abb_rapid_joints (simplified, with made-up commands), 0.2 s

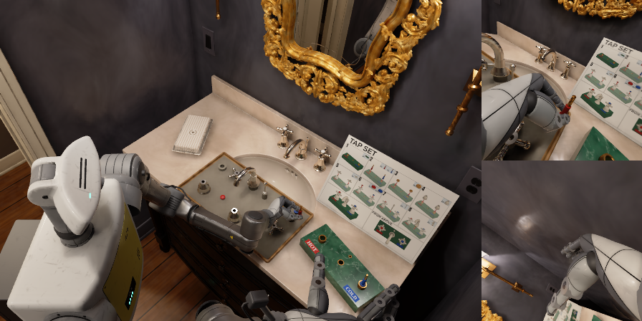R joints 60 33 -2 139 36 -101 122, 582 -145 688, 50 85 -13, 86 -51 -3, 104, tips 9 -10 133, 25 112 135, 7 113 135, -11 113 131. L joints 4 28 -27 102 -36 -77 149, 607 394 83, 82 3 -57, 3 -100 0, 1, tips 16 -37 134, 17 -60 135, 7 -48 68, -11 -45 61. Torso joints 921. Base. Camera 402 -435 1288, -1 67 -74, 100 0 -1
T_ROB_R: MoveAbsJ [60.0,32.8,-2.1,138.9,36.0,-100.6,121.6], v10, fine, tool0;
T_ROB_R: g_MoveTo 103.7;
T_ROB_R: Set_thumb [8.8,-10.0,133.1];
T_ROB_R: Set_index [24.9,112.3,134.9];
T_ROB_R: Set_middle [6.5,112.7,135.3];
T_ROB_R: Set_ring [-11.4,113.1,131.3];
T_ROB_L: MoveAbsJ [3.6,27.8,-26.8,101.5,-35.5,-76.7,149.1], v10, fine, tool0;
T_ROB_L: g_MoveTo 0.5;
T_ROB_L: Set_thumb [16.4,-37.2,133.7];
T_ROB_L: Set_index [17.4,-60.0,135.4];
T_ROB_L: Set_middle [6.9,-47.9,68.4];
T_ROB_L: Set_ring [-10.9,-45.4,60.6];
Set_torso [920.5];
Set_base [0.0,0.0,0.0];

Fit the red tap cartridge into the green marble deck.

T_ROB_L: MoveAbsJ [8.9,24.3,-28.6,99.3,-36.0,-80.6,147.4], v300, fine, tool0;
T_ROB_L: g_MoveTo 0.0;
T_ROB_L: Set_thumb [17.1,-50.4,129.7];
T_ROB_L: Set_index [19.6,-47.5,130.3];
T_ROB_L: Set_middle [6.9,-48.2,67.7];
T_ROB_L: Set_ring [-10.9,-46.8,60.3];
Set_base [-0.1,0.0,0.0];
